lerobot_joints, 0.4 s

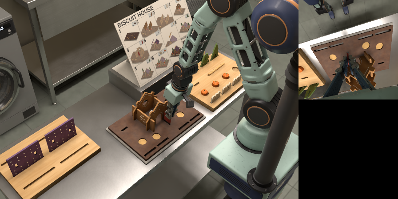R joints -9 24 -5 140 14 4 -8, 391 21 88, 20 0 -98, 2 100 0, 7. Torso joints 451. Base. Camera -288 825 1196, 50 -51 -70, -71 -71 0
{"j1.pos": -9.0, "j2.pos": 24.2, "j3.pos": -5.3, "j4.pos": 140.2, "j5.pos": 14.2, "j6.pos": 4.2, "j7.pos": -8.5, "grip.pos": 5, "t1.pos": 450.5, "forward.pos": 0.0, "left.pos": 0.0, "turn_left.pos": 0.0}

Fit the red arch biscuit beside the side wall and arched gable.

{"j1.pos": -8.2, "j2.pos": 24.7, "j3.pos": -4.4, "j4.pos": 140.3, "j5.pos": 14.3, "j6.pos": 3.4, "j7.pos": -8.6, "grip.pos": 6, "t1.pos": 450.5, "forward.pos": 0.1, "left.pos": 0.1, "turn_left.pos": 0.0}
